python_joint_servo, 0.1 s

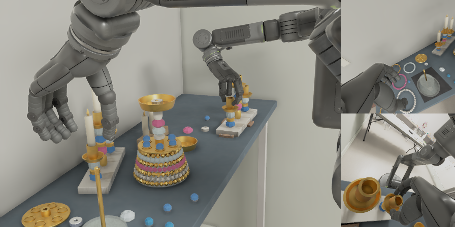R joints 68 59 -76 69 104 -112 -142, 385 -430 118, 0 1 -100, -90 44 0, 35, tips 15 22 124, 24 72 125, 6 72 125, -10 40 66, -22 39 60. L joints 48 117 -42 119 113 -50 13, 328 435 336, 0 -20 -98, -100 0 0, 47, tips 15 -16 124, 21 -78 126, 4 -78 125, -12 -78 122, -27 -80 109. Torso joints 362. Base. Camera 13 841 518, 40 -86 -32, -91 -41 -5
right.servo_j([1.194, 1.028, -1.319, 1.201, 1.813, -1.949, -2.476])
right.gripper.move(0.035)
right.move_thumb(0.015, 0.022, 0.124)
right.move_index(0.024, 0.072, 0.125)
right.move_middle(0.006, 0.072, 0.125)
right.move_ring(-0.010, 0.040, 0.066)
right.move_little(-0.022, 0.039, 0.060)
left.servo_j([0.842, 2.034, -0.740, 2.085, 1.971, -0.876, 0.221])
left.gripper.move(0.047)
left.move_thumb(0.015, -0.016, 0.124)
left.move_index(0.021, -0.078, 0.126)
left.move_middle(0.004, -0.078, 0.125)
left.move_ring(-0.012, -0.078, 0.122)
left.move_little(-0.027, -0.080, 0.109)
torso.move(0.362)
base.move(0.000, 0.000, 0.000)

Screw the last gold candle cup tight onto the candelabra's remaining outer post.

right.servo_j([1.196, 1.023, -1.323, 1.202, 1.803, -1.953, -2.480])
right.move_thumb(0.015, 0.021, 0.124)
right.move_little(-0.021, 0.039, 0.060)
left.gripper.move(0.048)
left.move_thumb(0.015, -0.015, 0.124)
